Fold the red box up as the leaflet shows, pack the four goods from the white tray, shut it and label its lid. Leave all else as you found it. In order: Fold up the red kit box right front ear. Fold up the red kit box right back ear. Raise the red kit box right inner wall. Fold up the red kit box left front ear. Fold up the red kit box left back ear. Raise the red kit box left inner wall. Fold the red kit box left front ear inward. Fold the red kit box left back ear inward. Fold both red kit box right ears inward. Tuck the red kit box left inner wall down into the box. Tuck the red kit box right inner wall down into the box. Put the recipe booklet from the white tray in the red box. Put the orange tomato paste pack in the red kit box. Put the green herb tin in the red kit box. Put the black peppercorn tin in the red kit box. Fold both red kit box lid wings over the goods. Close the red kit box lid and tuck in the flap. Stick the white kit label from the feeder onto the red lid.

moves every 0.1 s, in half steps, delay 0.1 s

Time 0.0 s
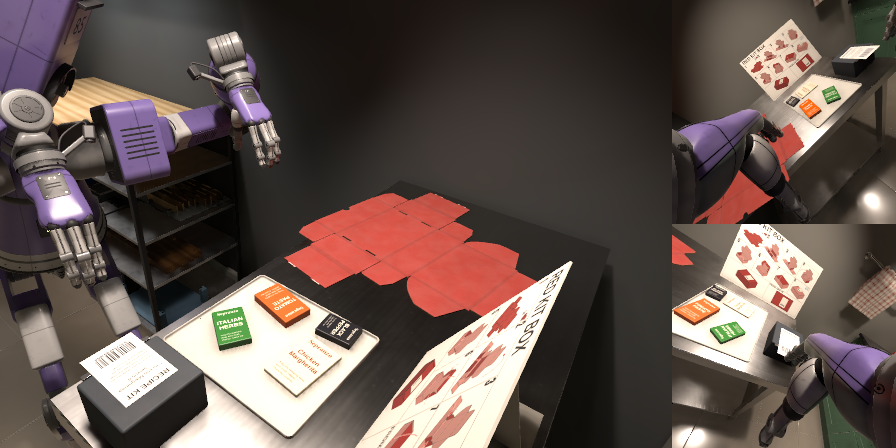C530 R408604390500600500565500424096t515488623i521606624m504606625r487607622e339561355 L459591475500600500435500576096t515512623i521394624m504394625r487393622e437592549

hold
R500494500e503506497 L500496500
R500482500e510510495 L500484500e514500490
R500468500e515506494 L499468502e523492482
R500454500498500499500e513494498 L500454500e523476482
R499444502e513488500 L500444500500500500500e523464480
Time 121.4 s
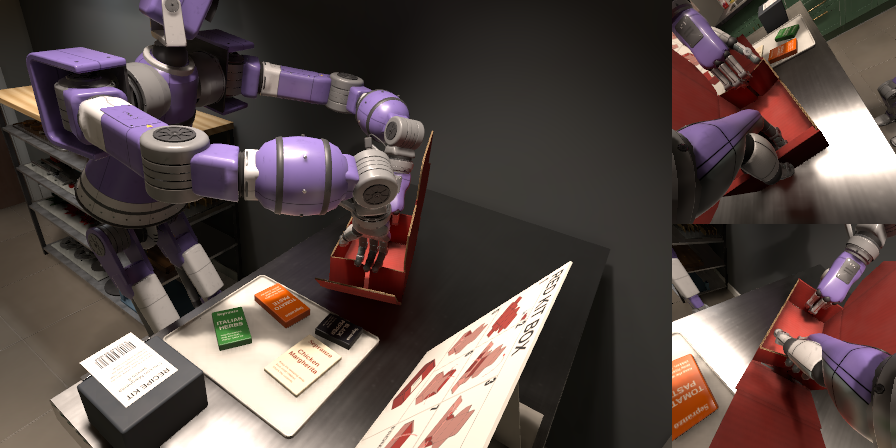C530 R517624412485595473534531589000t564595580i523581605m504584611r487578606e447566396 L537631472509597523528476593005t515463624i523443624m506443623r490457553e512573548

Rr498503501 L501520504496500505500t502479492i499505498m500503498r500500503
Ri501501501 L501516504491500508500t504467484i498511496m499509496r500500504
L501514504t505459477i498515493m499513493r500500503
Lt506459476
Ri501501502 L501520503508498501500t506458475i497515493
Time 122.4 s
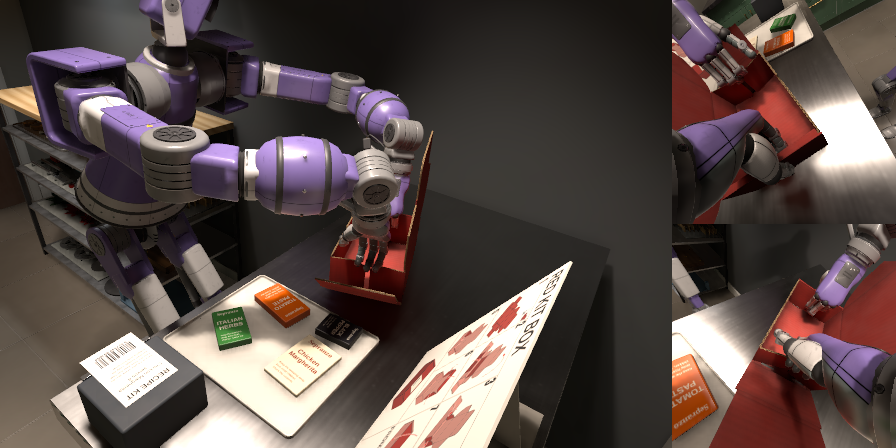C530 R517624412486595472534531589000t564595580i523580605m504584611r487578606e447566397 L537632471511594533527465590005t515464624i521445623m507443622r490457556e513572543

L502536501518500497500
Ri502502502 L502534501
hold
hold
L504522501504500501500
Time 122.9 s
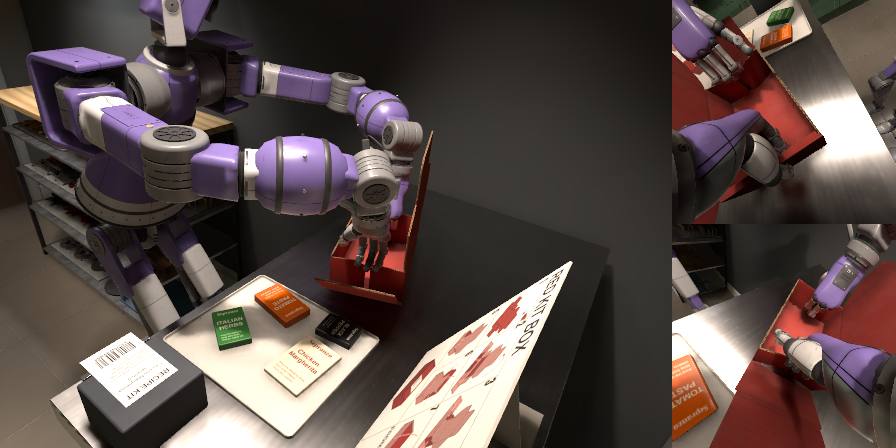C530 R517624412486595472534531589000t564595580i523580605m504584611r486579606e447566397 L537632471512593535527463589005t514464624i521445622m505443622r490457556e513571541

Ri502503502 L503510503497500503500t505466485i500511496m500510496
Rr499502502 L503510503497500501500t501488497i500504499m500504499
Lt500501500i499500500m500500499
Ri501502502 Lt500502500i499499500m500498500
Lt500502500i500498500m500497500
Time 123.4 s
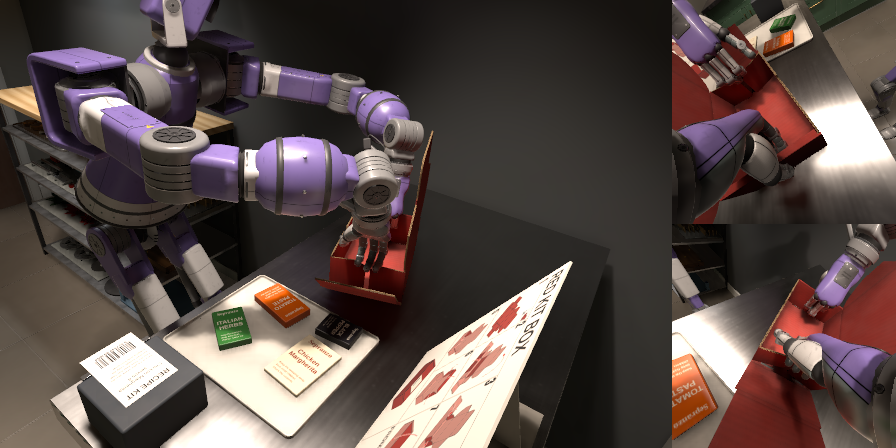C530 R517624411486595473534531589000t564595580i523581605m504584611r487578606e447566396 L537632471510594532528467590008t514466624i521443623m504443622r490457556e513572544

Lt500502499m500497500
Li500498500
Lm500501500
Lt500501500
hold
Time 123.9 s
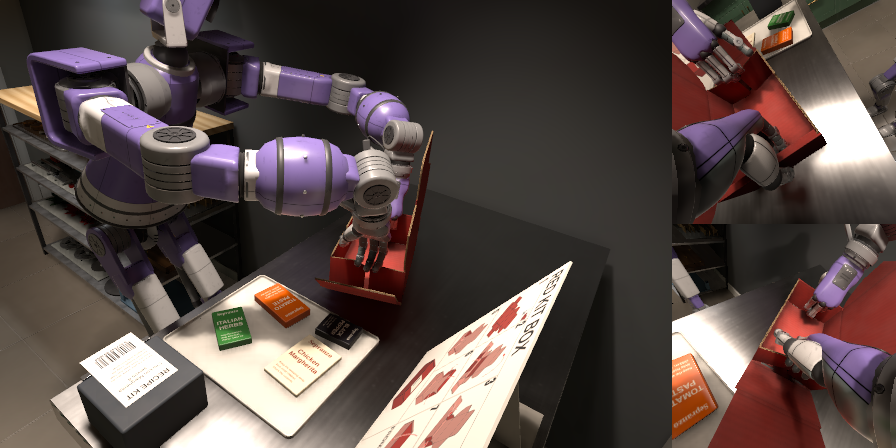C530 R517624412485595473534531589000t564595580i523581605m504584611r487578606e447566396 L537633472511594533528466590013t514468623i521440623m504441622r490457555e513572543

Ri501501502
hold
Rr498503502 Li499501499m500501499r500501501
hold
L504500501493500502500t500499500i500501499m500502499
L503488503481500506500i500501500
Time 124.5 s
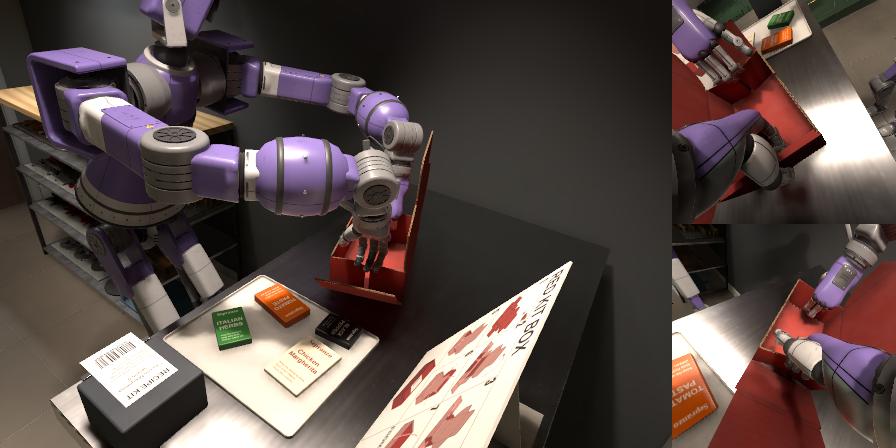C530 R517624412486595473534531589000t564595580i523580605m504584611r487578606e447566396 L537633471511594533528466590013t514468624i520440622m504441622r490457555e513572544

Ri501502501 L504480506471500511500i500502500m500503500
L506478508464500513500i500502500e489508553
L506484508462500513500
Ri500502502 L506492508460498512500r500499500
Rr498504502 L506498506467498510500m501502499
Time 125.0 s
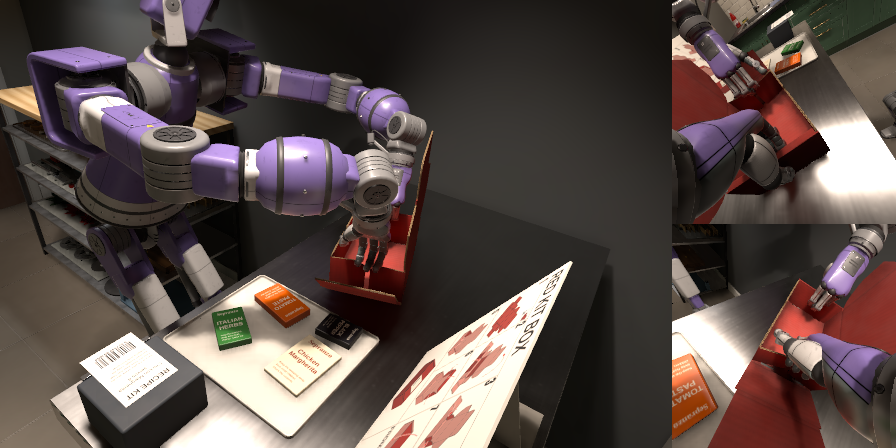C530 R517624412486595473534531589000t564595580i523580605m504584611r487578606e447566396 L537628472502600507530493595011t514467624i521441623m504442623r490457556e510576556

hold
Lm500503498
Ri501502501 Lm500503498
Lt501497501i503492503m501495503r500503510
hold
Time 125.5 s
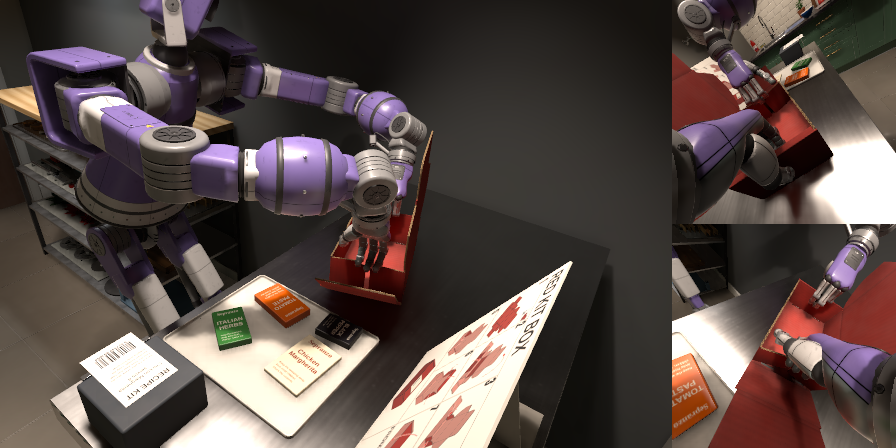C530 R517624412486595473533531589000t564595580i523580605m504584611r487579606e447566396 L537628472499600495529505596011t514467624i521441623m505442622r490457557e509577558

Lt501496501
Lt500495500i501498500
Ri502502501r498503502 L503504499t500495500
Lt500497499i500502499m500502499
Lt501492497i499505499m500505498r500500499
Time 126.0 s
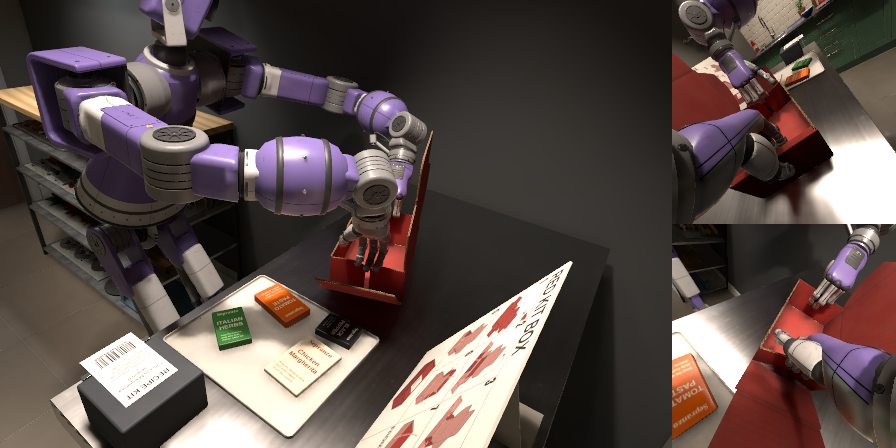C530 R517624412486595472534531589000t564595580i523581605m504584611r487578606e447566396 L537628472499600495529505596013t515463625i524433625m506436626r490459566e509577558

Lt501487495i499508499m500508497r500500497
Ri501501502 L503510499t502485494i499507498m500508497
L501520496r500500497
Ri501500502r499502501 L501530496t501486495i500503499r500500497
L501538498i500501500r500499498
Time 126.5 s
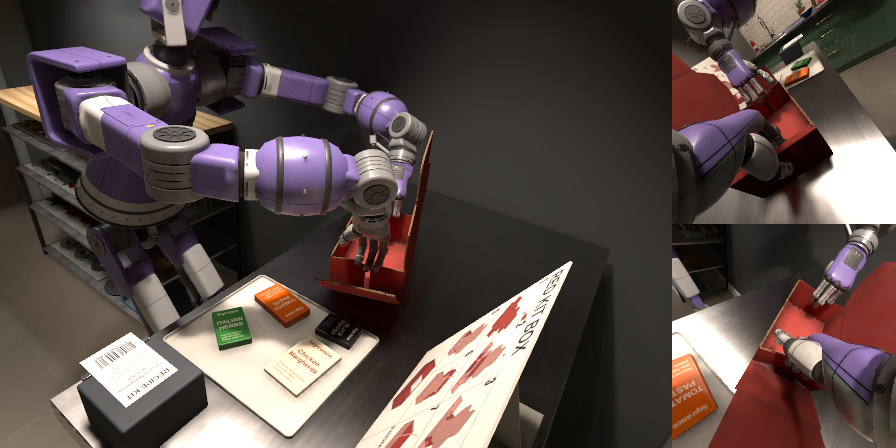C530 R517624412486595473534531589000t564595580i523581605m504584611r487579606e447566397 L537628472500600495529505595005t515461624i523441623m506441624r489458562e509578558

L503546499t501485495i500502500r500499498
L502552501r500499498
L501554503
L501558504r500501499
L501558504
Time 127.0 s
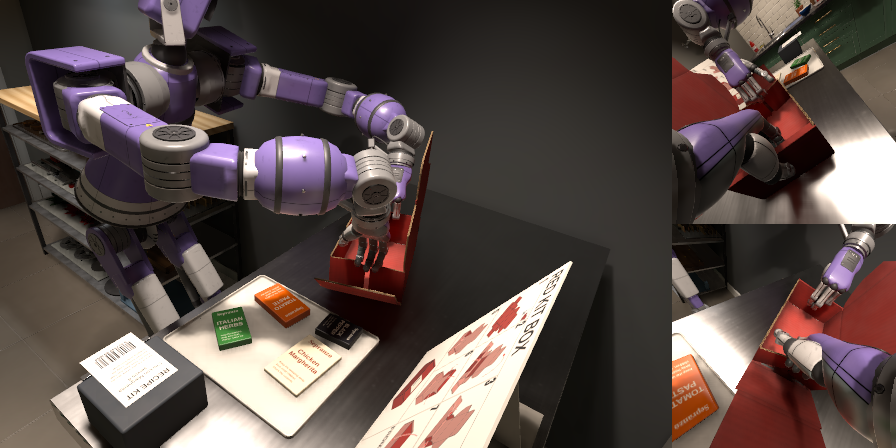C530 R517624412485595473534531589000t564595580i523580605m504584611r487579606e448566397 L537630471503600494530505595007t516465625i523443623m506443623r489455557e509579558

Ri501502502 Lr501501499
Rr499502502 L501556509503498511500
Ri502503502
hold
Lr500501501
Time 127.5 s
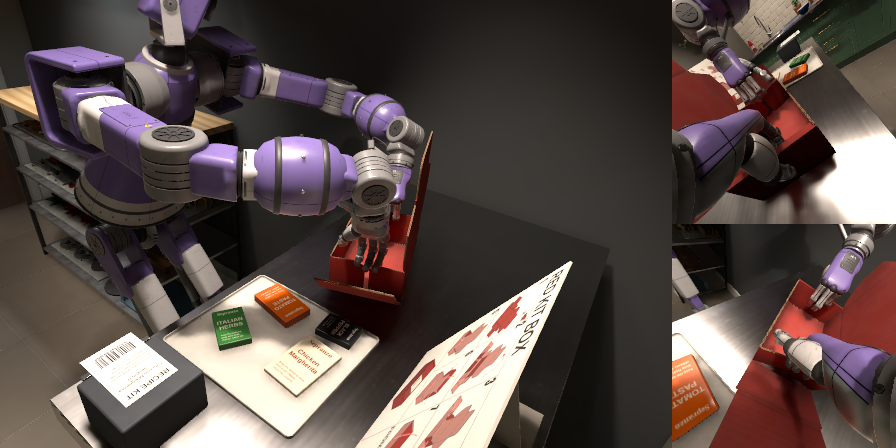C530 R517624412486595473534531589000t564595580i523580605m504584611r487578606e447566397 L537630471503600494531504595008t516467625i523443623m506444622r490456555e509579557

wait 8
Rr499502501
hold
hold
hold
Ri502502503
hold
hold
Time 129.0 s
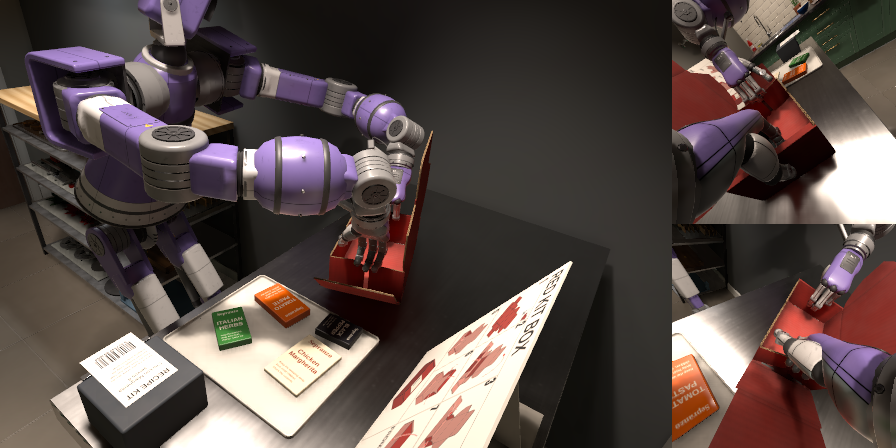C530 R517624412485595473534531589000t564595580i523580605m504584611r487578606e447566397 L537630471503600495531504595008t516467625i523443623m506444622r490456555e509579557

Rr499502501
hold
Ri502502502
hold
L501554509505496510500
L503556511510496508500
L503558511512496508500
L503562511510498509500
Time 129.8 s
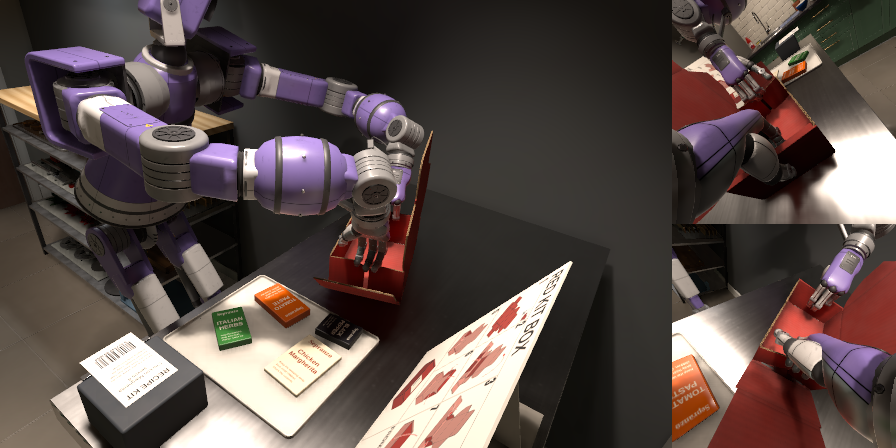C530 R517624412485595473534531589000t564595580i523580605m504584611r487578606e448566397 L537630471505600498531500595008t516466625i523443623m506444622r490457554e509578556

L503564511
L502566513
L502564513
R509504499500500500500 L509506499500500500500
Ri502503502 L509504499
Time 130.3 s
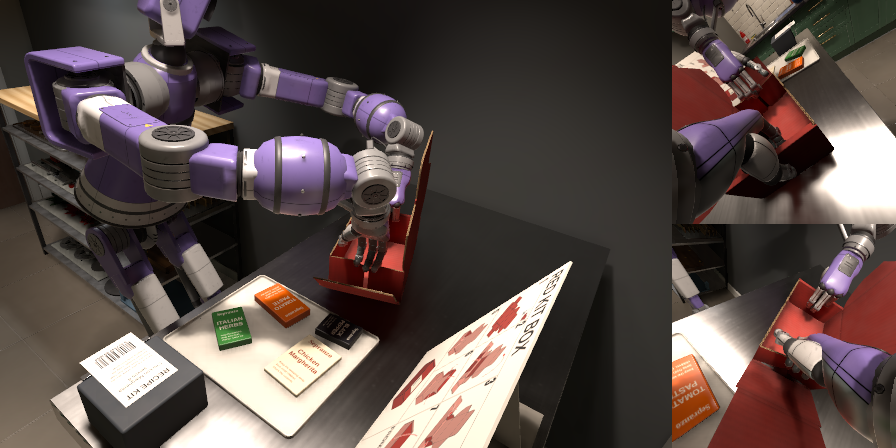C530 R517623412485595473534531589000t564595580i523580605m504584611r487578606e447566396 L537631471507600501531497595008t516467625i523443623m506444622r490457553e510577555

Ri501502501 L508506496496498505500
R498506499 Lt500484494i500502499m500503499
Rr499500500
Ri500499499r500499499 Lt501484494
Lt501486495i500501500
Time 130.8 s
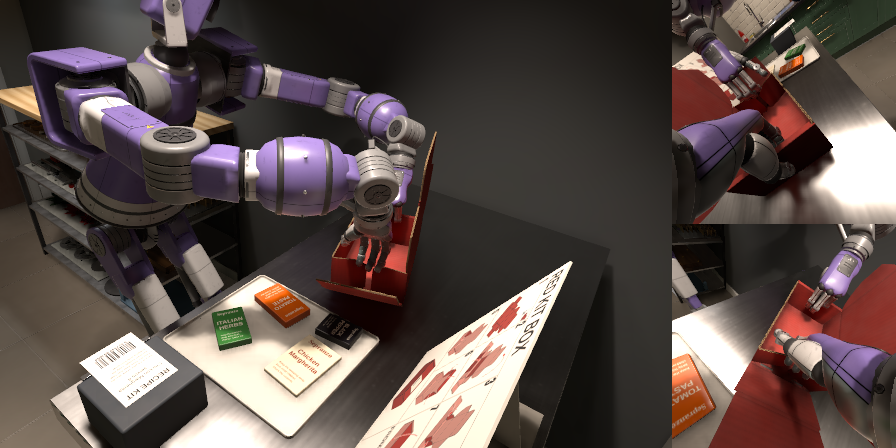C530 R518623411486595473534530589000t564595580i524582606m504584611r486580607e447566396 L539631471507600501532496595006t516464625i523443623m506443623r490456555e510578555

Ri499499499r501499499 L497508501t500494498m500501499
R498504499499500502500 L497506501t500500499i500499500m500499500r500500501
R496472494502502501500i499499500 Lt500501500m500498500
R494432485506508496500 L499502502t500499500m500499500
R489422469512516489500 L499468502499498508500t500499500i500499500m500499500
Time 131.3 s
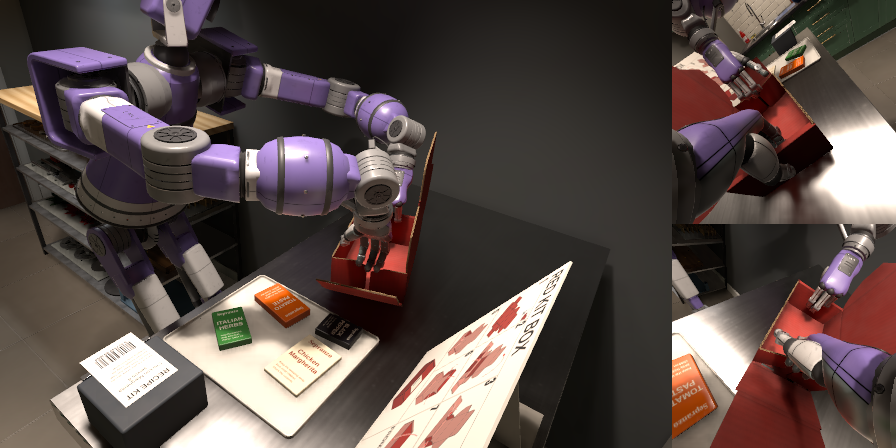C530 R517620411485595474535530589000t564595580i523581605m504584611r487578605e446563395 L539631471506600501531497595009t516466625i523442623m506442623r490456555e509578556

R484442453519524487500 L499428502498496514500t500502500i500497500m500497500
R479464443521528486500e438496452 L501416492496486513500t500512499i500490501m500490501r500502503
R478472440522530484500e433500453 L498442480497476509500t500505499i500496501m500497501r500502504
R474478437523530482500 L497474472501466504500t500506499i500492501m500494501r500501505e503480499
R470484431523528482500 L496494467501462503500t499507500i500490501m500492501r500501505e503484499
